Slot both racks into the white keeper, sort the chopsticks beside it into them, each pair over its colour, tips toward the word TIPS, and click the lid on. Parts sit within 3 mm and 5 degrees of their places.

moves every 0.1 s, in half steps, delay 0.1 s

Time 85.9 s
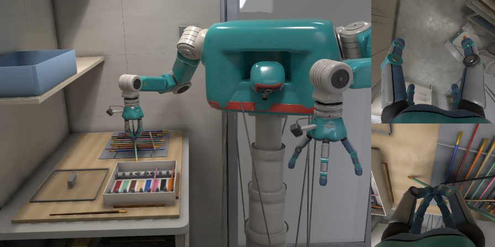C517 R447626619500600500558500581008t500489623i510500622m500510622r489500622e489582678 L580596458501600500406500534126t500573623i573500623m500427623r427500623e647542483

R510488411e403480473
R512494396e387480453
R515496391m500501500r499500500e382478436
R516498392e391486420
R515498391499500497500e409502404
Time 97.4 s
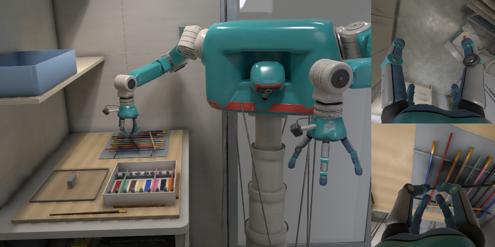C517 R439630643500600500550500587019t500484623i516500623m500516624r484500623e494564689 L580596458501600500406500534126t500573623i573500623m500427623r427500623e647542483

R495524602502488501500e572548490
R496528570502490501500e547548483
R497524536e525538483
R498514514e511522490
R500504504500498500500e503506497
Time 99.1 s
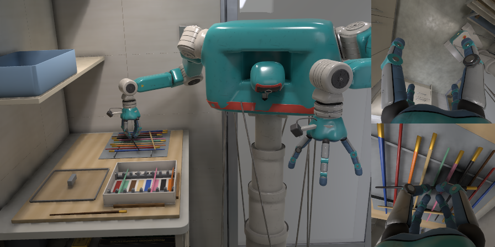C517 R439639660500600500544500590019t500484623i516500623m500516624r484500623e507579683 L580596458501600500406500534126t500573623i573500623m500427623r427500623e647542483

R500514500
hold
hold
Rt500504500i496500500m500495499r504500500
Ri495500500m500494499r505500500
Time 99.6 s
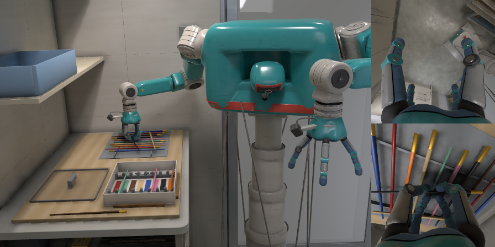C517 R439642660500600500544500590018t500484623i516500623m500516623r484500623e507581682 L580596458501600500406500534126t500573623i573500623m500427623r427500623e647542483

Rt500504500m500494500
Rt500505500i495500500m500495500r505500500
Ri495500500m500497500r505500500
Rt500501500i500500499m500501500r505500500
Rt500502498i495500497m500494497r504500497
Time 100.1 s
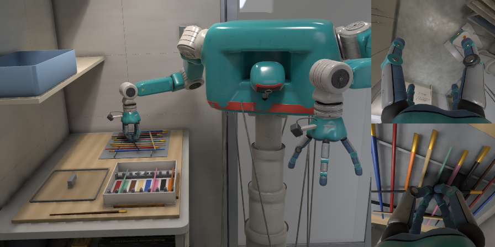C517 R439642660500600500544500590009t500489624i512500624m500511624r489500624e507581682 L580596458501600500406500534126t500573623i573500623m500427623r427500623e647542483

Rt500505496i490500494m500489494r509500494
Ri491500496r508500495
Rt500504498m500492496
Rt500504498i491500495m500491495r507500496
Rt500505497i489500494m500490494r509500495
Rt500506497i488500493m500488493r510500494
R500498500t500507497i487500493r511500494
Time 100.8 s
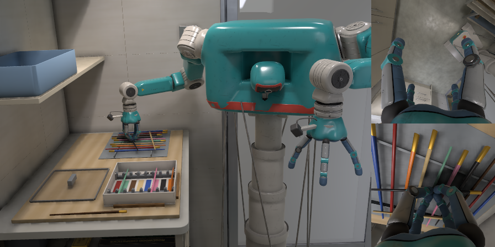C517 R439642660500600500544500590004t500491622i510500623m500509622r492500622e507581682 L580596458501600500406500534126t500573623i573500623m500427623r427500623e647542483

R502488496500496500500
R506474487500490500500
R514454462500472500500
R523442436500454500500
R530454415500438500500e479484508
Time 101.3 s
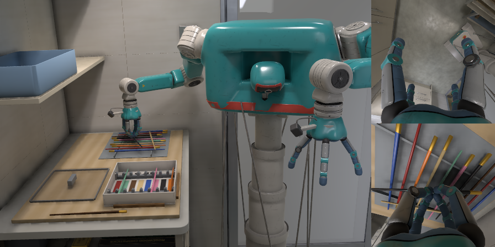C517 R441633652500600500526500597004t500491622i510500623m500509622r492500622e506576684 L580596458501600500406500534126t500573623i573500623m500427623r427500623e647542483

R534474401500428500500e470496500
R535488395500426500500
R536496396498426499500
R536498396498424499500
R536498396497424501500
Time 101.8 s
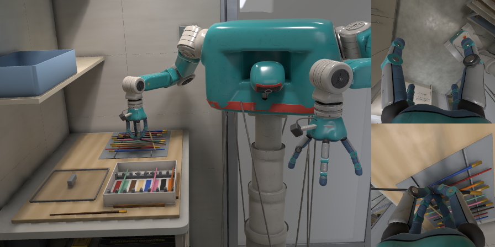C517 R451631624500600500458500591004t500491622i510500623m500509622r492500622e493576682 L580596458501600500406500534126t500573623i573500623m500427623r427500623e647542483

R536498396499424502500e417520460
R536496396500424500500e410526446
R535496395498424499500e405524433
R535498400498426499500e408520421
R536498398500426500500e403516406
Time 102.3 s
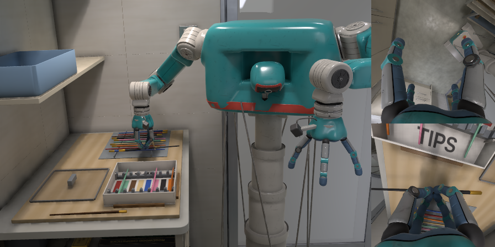C517 R460631595500600500408500540004t500491622i510500623m500509622r492500622e468582667 L580596458501600500406500534126t500573623i573500623m500427623r427500623e648542483

R536496398500424500500e398502393
R536496398501426498500e415506385
R536498398501424498500e440518378
R537498399498424499500e448508373
R537496399498426499500e457500372
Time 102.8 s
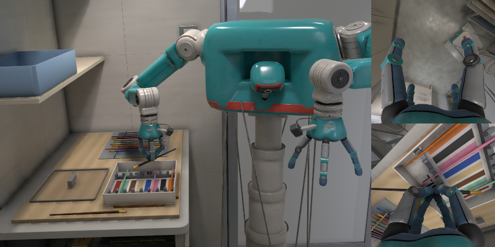C517 R469631566500600501405500469004t500491622i510500623m500509622r492500622e447585634 L580596458501600500406500534126t500573623i573500623m500427623r427500623e648542483

R532498405498432499500
R529502419498440499500
R519506445500460500500
R510506472500480500500
R504504491498492499500
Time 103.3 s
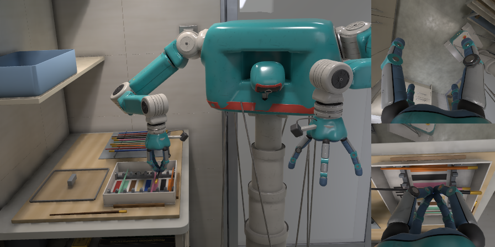C517 R475632548500600502427501432004t500491622i510500623m500509622r492500622e444586613 L580596458501600500406500534126t500573623i573500623m500427623r427500623e648542483

hold
hold
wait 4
R501496503
hold
R501498503
